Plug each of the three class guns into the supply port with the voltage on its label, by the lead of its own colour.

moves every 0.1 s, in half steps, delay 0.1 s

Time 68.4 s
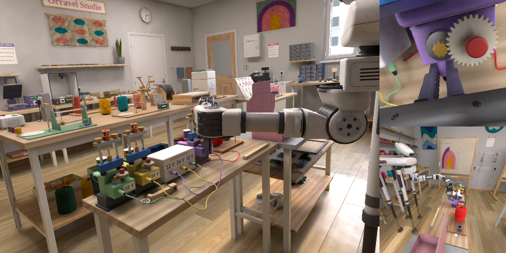C513 R517600537497600502566500575012e516544444

hold
hold
hold
R500500500500500500500
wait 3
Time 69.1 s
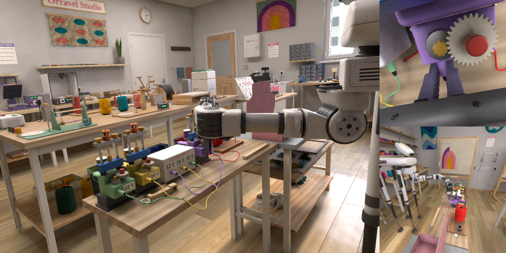C513 R517600537496600504566500575012e516544443

R501500498500500500512
hold
hold
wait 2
R502490501498500499500
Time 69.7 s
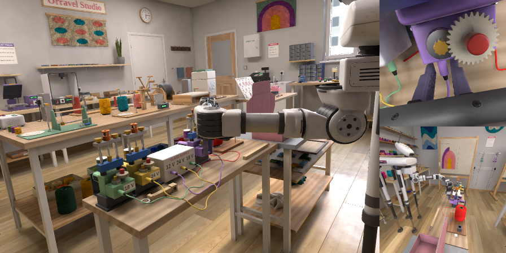C513 R517600536496600504566500575024e516544443

R506476502
R529476514499498497500
R560488535499498497500
R582508550497498497500e514500559
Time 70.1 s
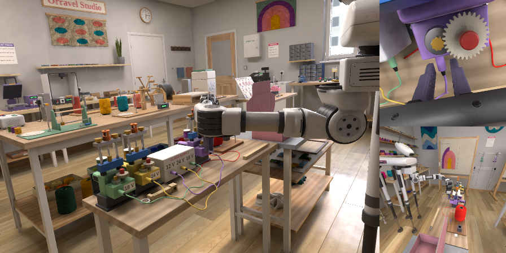C513 R521597538497600503565500576024e517543447

R589522555497498497500e518506567
R581534548e518514561
R567542539499498497500e516520547
R544540525499498497500
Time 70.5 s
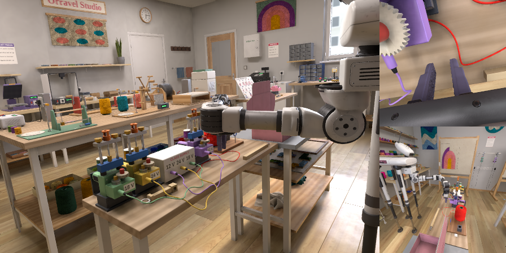C513 R537600547498600501565500576024e519544457

R523534514499498497500
R507518504
hold
R501502498
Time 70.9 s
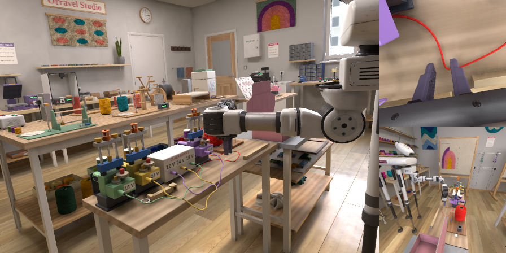C513 R543607551499600500564500577024e521547462

hold
hold
R500506500
R500514500
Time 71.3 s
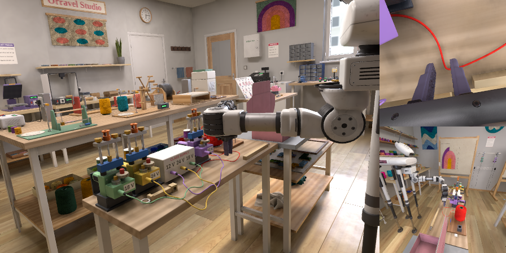C513 R543608550500600500564500577024e521548462

R500524500
R497528501
R498530499
R500526500
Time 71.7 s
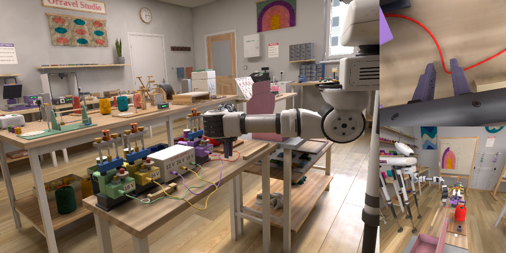C513 R543612550499600500564500577024e521550462

R500518500
R500512500
hold
hold
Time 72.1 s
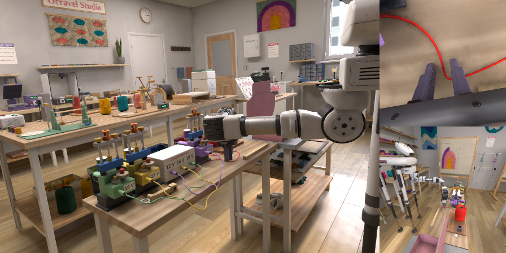C513 R543616550500600500564500577024e521552462

R500500500500500500496
hold
hold
R500500500500500500496
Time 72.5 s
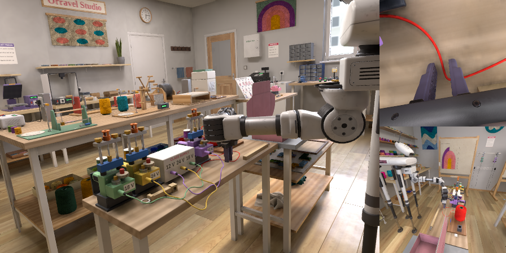C513 R543616550499600500564500577020e521553462

hold
R500500500500500500496
hold
R500500500500500500497
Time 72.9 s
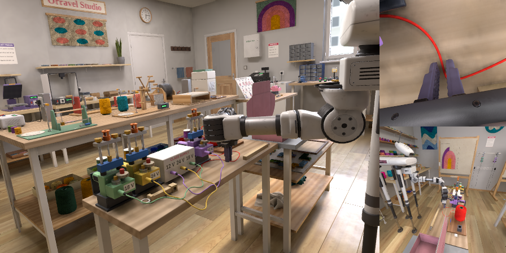C513 R543616550499600500564500577013e521553462

hold
R500500500500500500497
hold
R500500500500500500497
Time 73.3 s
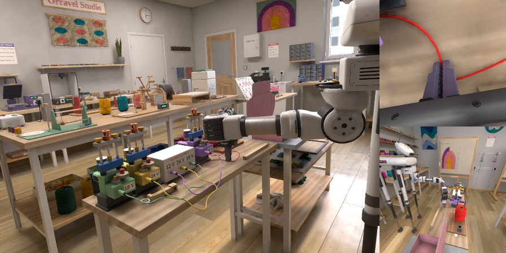C513 R543616550499600500564500577003e521553462

hold
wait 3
R501494503500498500506
R504488506501494498500e501488504
R515484518501484498500
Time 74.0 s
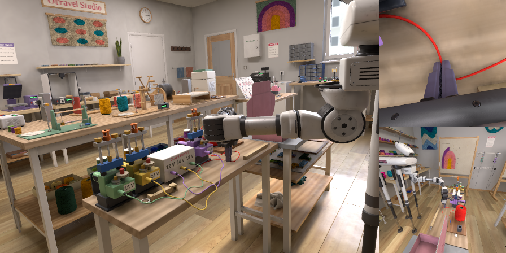C513 R543616550499600500563500577002e521552462

R525484532503476499500
R536486543505470497506
R543490550505468497500
R544492552505468497500e525498546
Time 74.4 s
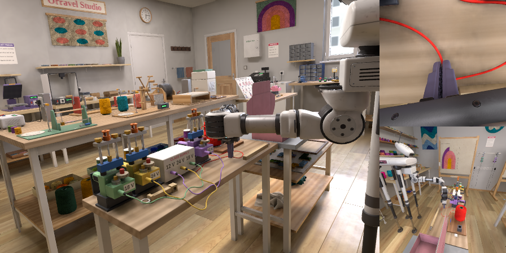C513 R548613556501600502551498586003e524551467

R545494555505470497500e527496547
R543496554505470497500e529496547
R544500552503468497500
R544498552503468497500
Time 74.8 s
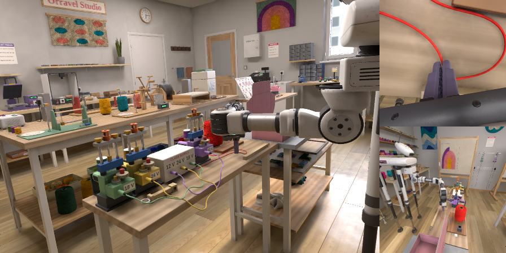C513 R557612567502600505530495595003e529551477

R546500553505468497500
R545500555504470499500
R543500554504470499500e541498547
R543502554505468497500e543496548
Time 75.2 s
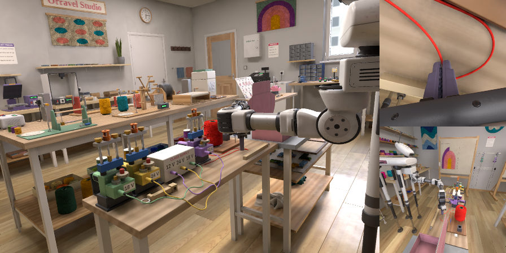C513 R566611578502600508508492599003e537552487

R544502552505468497500
R544504552505468497500
R544504552505468497500
R543506554505468497500
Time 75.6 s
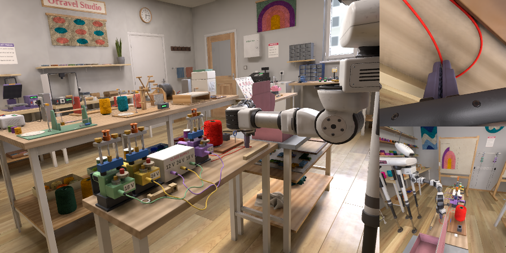C513 R576612589501599511485490598003e546552496

R544506552505470497500
R539508547505470497500e553500536
R533510540504470499500e549494531
R522508530504474499500e537500523
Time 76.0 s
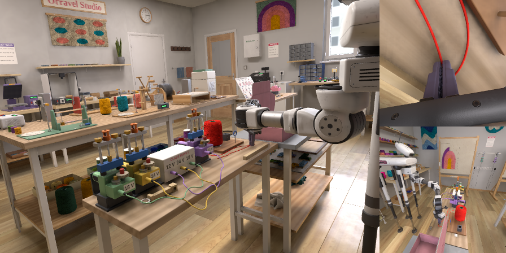C513 R585613599500599514463487592003e558553504

R513506519503478499500e523506512
R504502508e509498505
R504502501e502498501
Re500502500
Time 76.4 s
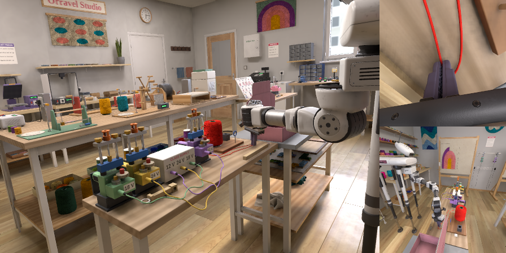C513 R588615604498599515449486585003e564553508

hold
hold
R506504506
R511502512
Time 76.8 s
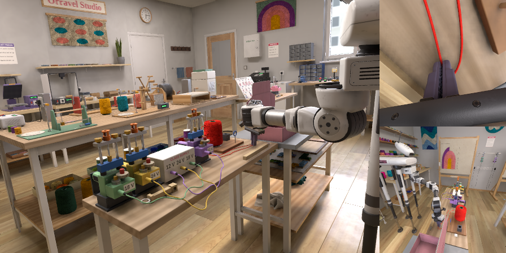C513 R588615604498599515450486585003e564553507

R512502514
R511500512
hold
hold
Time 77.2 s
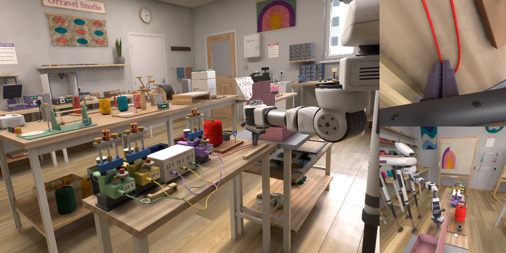C513 R590615606499599515450486585003e568553509

hold
R500500500500500500520
hold
hold
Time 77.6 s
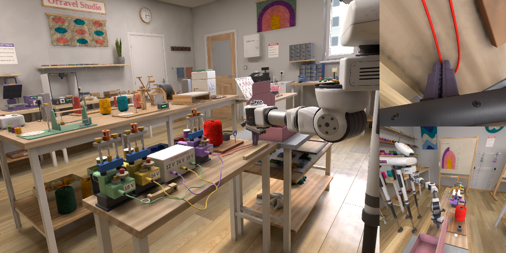C513 R590615606498599515450486585003e568553510

hold
hold
hold
R500494500
R499482502
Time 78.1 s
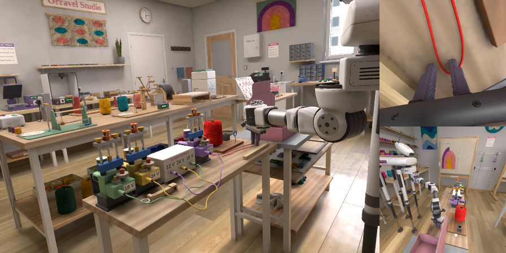C513 R590615606498599515450486585023e568553510

R501460498
R505436491
R510420482
R514414471
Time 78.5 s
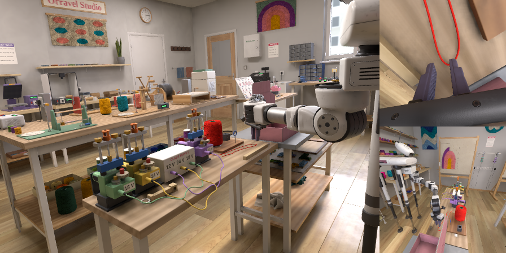C513 R591605605498599515450486585023e567550509

R519418462e465450478
R524422453
R525432449
R524442451
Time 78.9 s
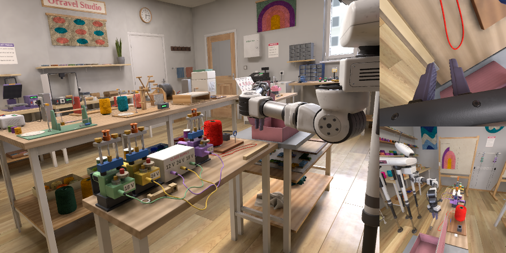C513 R595588597498599516450486585023e560541506

R519456462
R513470473
R508486484
hold
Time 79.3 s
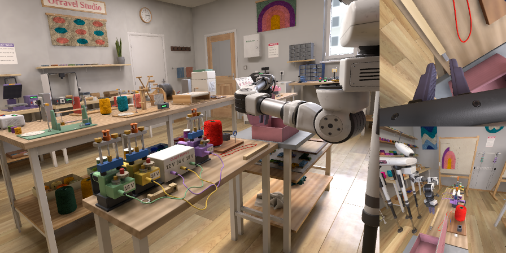C513 R598580590498599515450486585023e556537502

hold
hold
hold
hold
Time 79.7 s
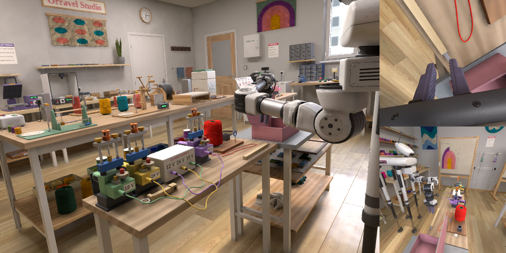C513 R599580589498599515450486585023e555536502

hold
hold
hold
hold
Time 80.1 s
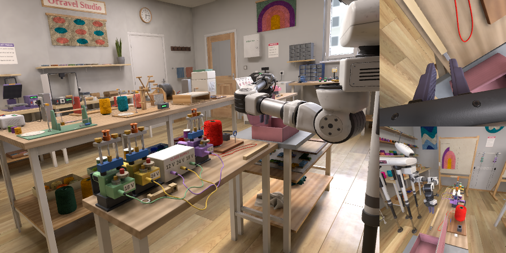C513 R599580589498599515450486585023e555536502

done
